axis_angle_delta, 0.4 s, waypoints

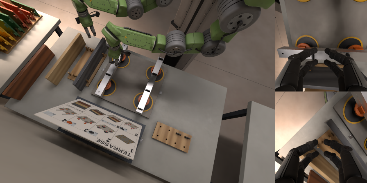R 447 -388 979, 0 -1 -100, 18 98 -1, 13, tips 19 -15 146, 18 15 146, -18 15 146, -18 -15 146. L 418 -120 961, -4 -4 -100, 87 49 -5, 18, tips 19 17 146, 18 -18 147, -18 -16 147, -18 16 147. Base. Camera 634 304 1691, -25 -23 -94, -79 61 6

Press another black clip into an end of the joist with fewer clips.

right position: 0.0 0.1 0.0; rotation: -1.00 0.01 0.05 0.1; gripper: 1.4; thumb: 0.0 -0.1 0.0; index: 0.0 0.0 0.0; middle: 0.0 0.0 0.0; ring: 0.0 0.0 0.0
left position: 1.3 14.9 0.0; rotation: 0.83 -0.56 0.02 0.7; gripper: 1.8; thumb: 0.0 0.0 0.0; index: 0.0 0.0 0.0; middle: 0.0 0.0 0.0; ring: 0.0 0.1 0.0
base: 0.0 0.0 0.0
